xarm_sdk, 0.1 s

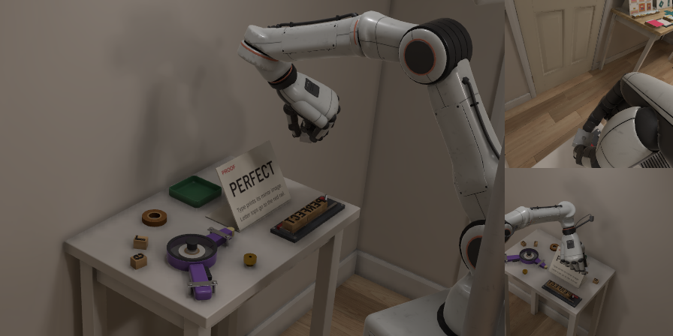R 663 10 177, 38 -16 -91, -58 -81 -9, 11, tips 22 44 176, 22 87 178, 10 64 89, -14 61 79, -31 59 72. Camera -776 1040 993, 76 -47 -46, -50 -87 6
arm.set_servo_cartesian([662.5, 10.3, 177.1, -174.1, -23.5, -37.7])
arm.set_gripper_position(68)
arm.move_thumb(21.5, 43.5, 176.2)
arm.move_index(21.9, 87.5, 177.5)
arm.move_middle(9.7, 64.1, 88.6)
arm.move_ring(-14.0, 60.6, 79.4)
arm.move_little(-31.2, 59.4, 72.5)

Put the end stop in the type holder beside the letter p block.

arm.set_servo_cartesian([625.1, -2.4, 147.0, -174.3, -22.1, -55.2])
arm.set_gripper_position(0)
arm.move_thumb(22.5, 56.1, 173.1)
arm.move_index(24.0, 75.8, 174.6)
arm.move_middle(9.6, 64.1, 88.5)
arm.move_ring(-14.1, 60.4, 79.5)
arm.move_little(-30.6, 59.3, 72.4)
